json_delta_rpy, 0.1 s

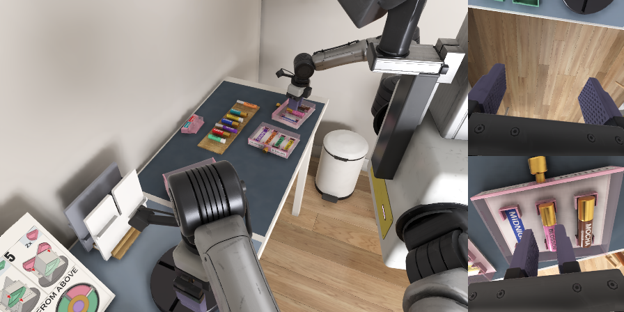R 276 -614 54, 7 -3 -100, -45 -90 0, 24. L 401 299 364, 2 0 -100, -32 -95 0, 94. Base. Camera 322 538 834, 13 -72 -68, -99 -16 -1

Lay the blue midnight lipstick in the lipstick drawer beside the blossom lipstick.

{"right": {"position": {"x": 16.5, "y": 7.4, "z": 4.5}, "rotation": {"roll": -0.2, "pitch": 0.0, "yaw": 0.7}, "grip": 0.30}}
